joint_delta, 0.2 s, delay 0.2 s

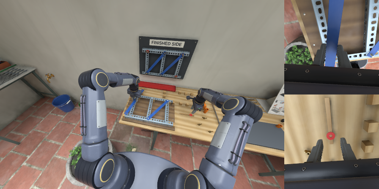R joints 15 59 2 61 -26 58 -90, 606 -333 878, 0 0 -100, 100 -1 0, 38. L joints -2 49 3 78 -27 57 4, 565 183 952, 0 0 -100, -26 -97 0, 24. Torso joints 580. Base. Camera 53 15 1594, 67 14 -73, 20 -98 0

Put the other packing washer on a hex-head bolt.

R500499500501500500500500 L472583530443466497402476
